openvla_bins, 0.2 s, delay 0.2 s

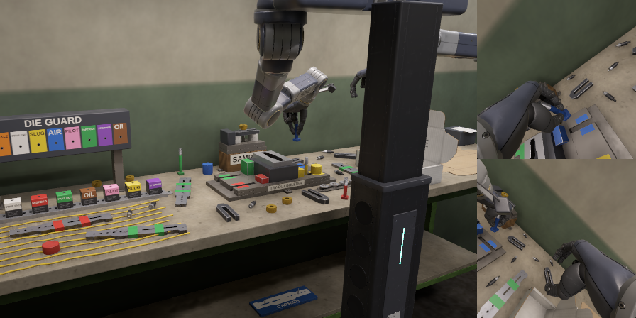R 478 -243 1690, -10 92 38, -63 -35 70, 52, tips 15 13 124, 24 80 125, 7 80 125, -10 40 66, -21 39 59. L 225 -108 1679, -1 96 26, 48 24 -84, 3, tips 15 -36 123, 24 -53 125, 7 -54 126, -10 -43 56, -22 -42 51. Base. Camera 518, 1 -96 -27

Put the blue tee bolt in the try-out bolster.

128 128 128 128 128 128 139 128 128 128 128 128 128 128 128 128 128 128 128 128 128 128 141 158 138 127 128 129 0 128 128 128 128 128 128 128 128 128 128 128 128 128 128 128 128 128 128
